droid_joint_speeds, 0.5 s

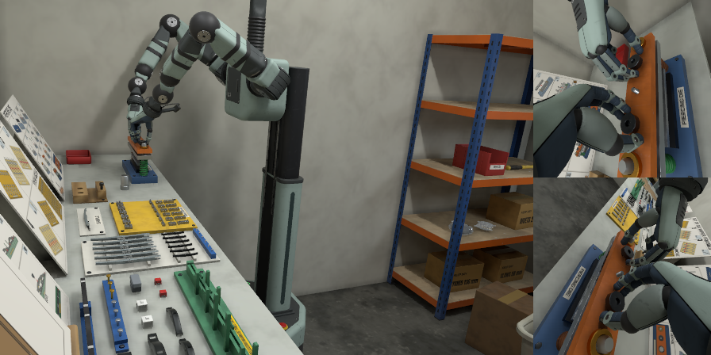R joints 132 18 10 111 -18 -15 -76, 462 -110 137, 0 0 -100, 26 96 0, 34, tips 13 16 105, 20 62 105, 5 62 106, -9 35 51. L joints 125 12 40 114 14 11 -45, 463 -6 138, 1 1 -100, -65 76 0, 31, tips 12 -17 104, 20 -61 105, 5 -61 105, -9 -35 49. Torso joints 803. Base. Camera 734 1626 470, -41 -87 -26, -91 41 8

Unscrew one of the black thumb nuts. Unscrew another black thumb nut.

[0.17, -0.32, 0.35, 0.52, 1.02, 1.25, 2.11, 0.59, -0.001, 0.002, 0.000, 0.000, 0.000, 0.000, 0.000, 0.000, 0.000, 0.001, -0.002, 0.002, -0.18, -0.14, -0.22, -0.76, -0.60, -1.58, -1.51, 0.60, 0.000, 0.000, 0.000, 0.000, 0.000, 0.000, 0.000, 0.000, 0.000, 0.000, 0.002, 0.007, -0.001, 0.000, 0.000, 0.000]
